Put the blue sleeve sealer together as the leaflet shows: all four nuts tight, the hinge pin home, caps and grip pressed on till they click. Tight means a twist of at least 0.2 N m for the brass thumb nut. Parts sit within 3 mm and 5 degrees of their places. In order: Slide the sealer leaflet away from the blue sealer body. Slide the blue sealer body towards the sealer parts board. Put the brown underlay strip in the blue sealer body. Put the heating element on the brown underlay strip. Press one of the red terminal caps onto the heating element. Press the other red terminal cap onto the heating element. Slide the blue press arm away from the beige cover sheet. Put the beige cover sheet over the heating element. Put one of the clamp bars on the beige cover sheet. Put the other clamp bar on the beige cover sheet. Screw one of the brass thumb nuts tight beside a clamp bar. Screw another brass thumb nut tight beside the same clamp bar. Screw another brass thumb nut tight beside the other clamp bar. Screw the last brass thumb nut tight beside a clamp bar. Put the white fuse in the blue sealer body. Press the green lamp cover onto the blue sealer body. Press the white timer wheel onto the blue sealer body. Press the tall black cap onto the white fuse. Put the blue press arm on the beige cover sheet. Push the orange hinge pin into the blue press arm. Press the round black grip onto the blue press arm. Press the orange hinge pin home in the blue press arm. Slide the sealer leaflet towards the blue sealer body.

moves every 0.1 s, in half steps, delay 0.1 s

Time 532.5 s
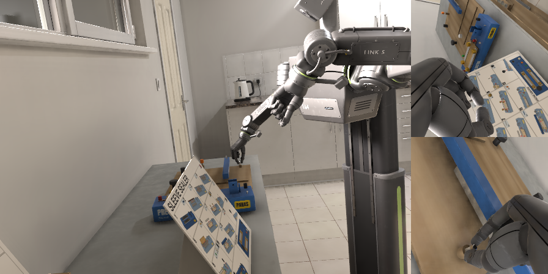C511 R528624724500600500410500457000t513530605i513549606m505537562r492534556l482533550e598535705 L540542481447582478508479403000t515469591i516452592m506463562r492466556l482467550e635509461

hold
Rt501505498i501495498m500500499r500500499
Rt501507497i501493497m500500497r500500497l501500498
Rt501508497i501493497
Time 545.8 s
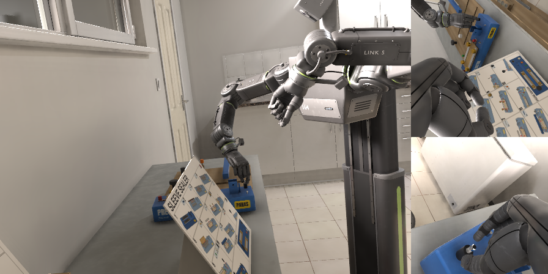C511 R523610601506600494543492410011t513523605i513556605m505536562r492533555l482532549e529536687 L540542480447582478508479403000t515469591i516452592m506463562r492466556l482467550e636509461

R502480502
R502474502
R502478502
hold
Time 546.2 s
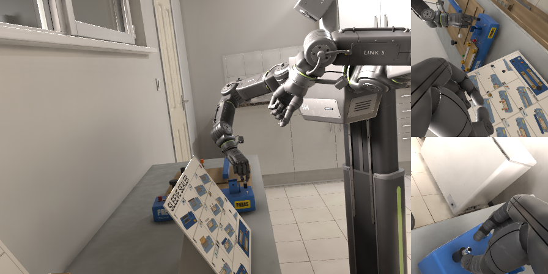C511 R523608601506600494542492410011t513523605i513556605m505536562r492533555l482533550e529535687 L540542480447582478508479403000t515469591i516452592m506463562r492466556l482467550e636509461

hold
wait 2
Rt499496500i500505501m500500504
Rt499486501i500514502m499504519
Rt499474500i502525500m498522536
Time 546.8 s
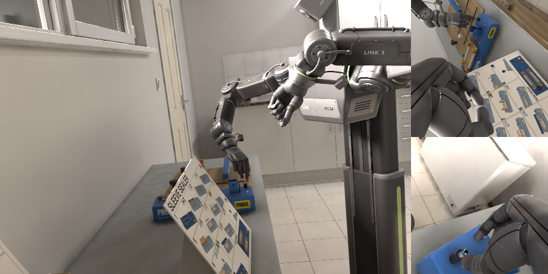C511 R523606601506600494543492410012t513522605i513557606m505536563r492533555l482533550e529535688 L540542480447582478508479403000t515469591i516452592m506463562r492466556l482467550e636509461

Rt500471498i505527498m499546537
Ri506519497m501548524
Ri505510498m502531507
Rm501515500
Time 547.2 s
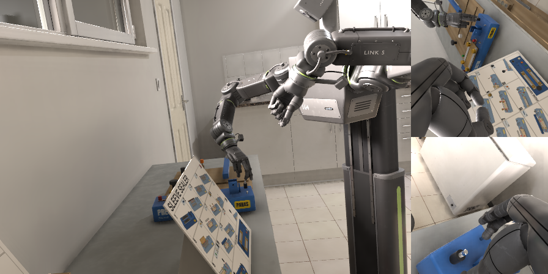C511 R523606601506600494543492410075t512493604i517587605m504574605r492533555l482533550e529535688 L540542480447582478508479403000t515469591i516452592m506463562r492466556l482467550e636509461

hold
Rm500504500
hold
R500496502t500507501i500497501m500496500
R498484502500502500500t500513501i500491501m500490500
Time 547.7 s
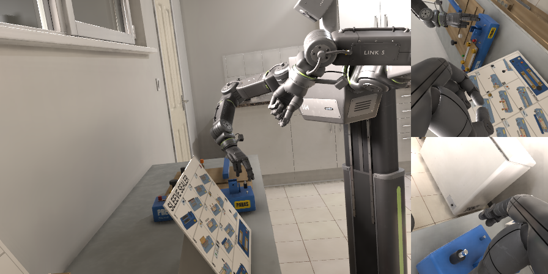C511 R523606601506600494543492410081t512490603i520589604m505590605r492533555l482533550e529535688 L540542480447582478508479403000t515469591i516452592m506463562r492466556l482467550e636509461

R488472501500506502500t500515501i500489501m500488500
R462474500500514502500t500512500i500488500m500488500
R432482502500524502500t500512500i500489500m500488500
R402492503502534500500t500514500i500489500m500488500
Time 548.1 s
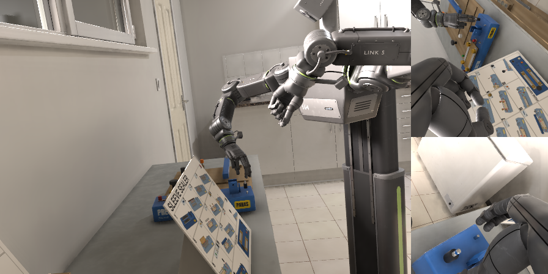C511 R521603601505600494540492409061t513504605i520578605m505578605r492533555l482533550e530533688 L540542481447582478508479403000t515469591i516452592m506463562r492466556l482467550e636509461

R386496503502540502500t500508500i500489500m500488500
R377498502502542502500t500505500i500489500m500490500
R376498504502544504500t500503500i500495500m500495500
R378498510504544504500t500503500i500495500m500496500
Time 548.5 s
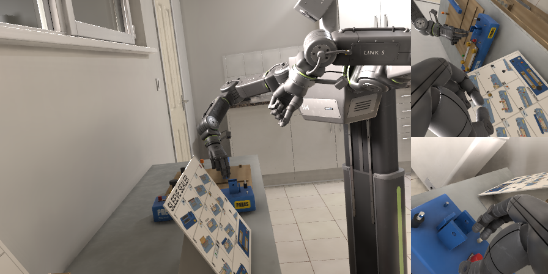C511 R502602601504600494519493402035t513516605i520564606m505563605r492533555l482533550e528534686 L540542480447582478508479403000t515469591i516452592m506463562r492466556l482467550e636509461

R381498518504544504500i500498500e479500478
R385498531504544504500t500506499i500495499m500496499r500501498l500500498e482496482
R388498545502544502500t500502500i500498500m500499500r500501500l500500501
R394498563502544502500t500499500i501500500m500501500l500500501
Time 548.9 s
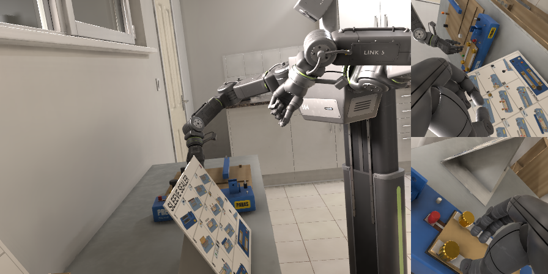C511 R481602603502600496493496400028t513519604i520559605m505559605r492533555l482533549e524534683 L540542480447582478508479403000t515469591i516452592m506463562r492466556l482467550e636509461

R400500572504544502500t500498500i500502500
R403500580504544502500
R405502581504544502500
R407508581504544502500
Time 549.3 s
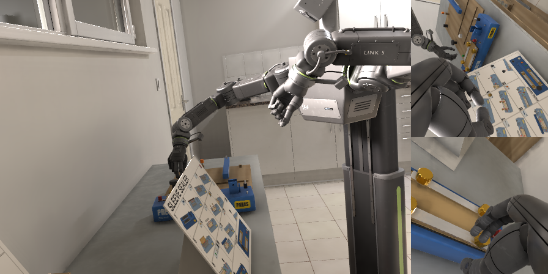C511 R463602615501600497468498405028t513519604i520559605m505560605r492534555l482533550e523534682 L540542481447582478508479403000t515469591i516452592m506463562r492466556l482467550e636510461

R414522576504542502500
R434546558504532502500
R460566537504520502500e480528466
R482566518
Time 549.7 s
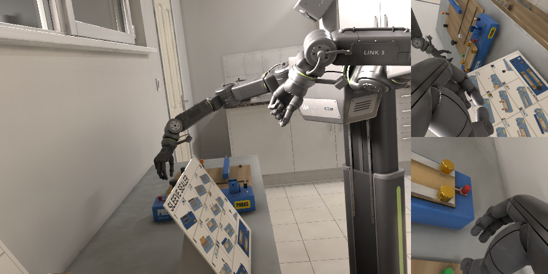C511 R448605628501600498446499416028t513519604i520560605m505560605r492534555l482533550e521537679 L540542481447582478508479403000t515469591i516452592m506463562r492466556l482467550e636510461

R495552509
R500530502
hold
R502502500500500502500
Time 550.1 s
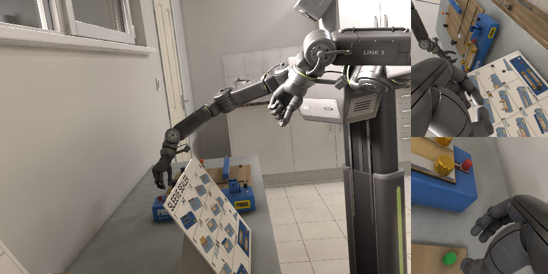C511 R445615630501600500443500418028t513519604i520560605m505560605r492534555l482533550e520541675 L540542481447582478508479403000t515469591i516452592m506463562r492466556l482467550e636509461

hold
hold
R502514502
R504530502
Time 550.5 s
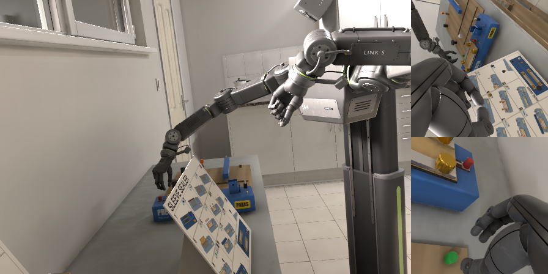C511 R445615630500600500443500418028t513519604i520560605m505560605r492534555l482533550e520541675 L540542481447582478508479403000t515469591i516452592m506463562r492466556l482467550e636509461

R504548500
R504558500t500502500i500498500m500497500
R504554500t500505500i500496500m500495500
R502540500
